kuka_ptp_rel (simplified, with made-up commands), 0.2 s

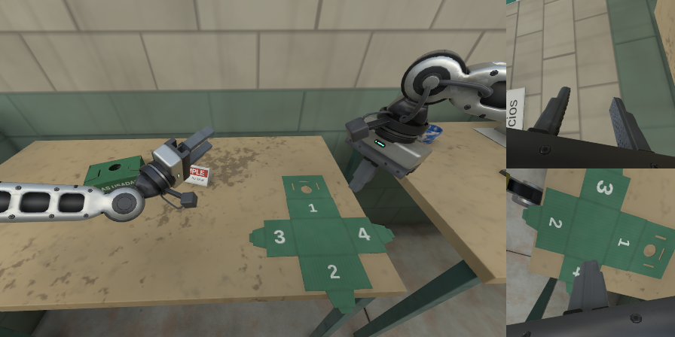R joints 99 50 -92 107 -79 86 -70, 428 -175 202, 0 14 -99, 80 60 8, 0. L joints 85 63 -117 121 116 45 23, 507 151 239, 84 -52 14, 34 30 -89, 50. Torso joints 408. Base. Camera 124 8 490, 75 7 -65, 9 -100 0

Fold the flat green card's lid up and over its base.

R: PTP_REL {A1 -0.07, A2 -1.96, A3 -2.22, A4 -3.57, A5 -0.49, A6 -3.26, A7 11.62}
R: GRIP(1.0)
L: PTP_REL {A1 1.06, A2 1.17, A3 2.08, A4 2.19, A5 14.38, A6 -5.57, A7 9.42}
SET_torso({t1 -1.5})
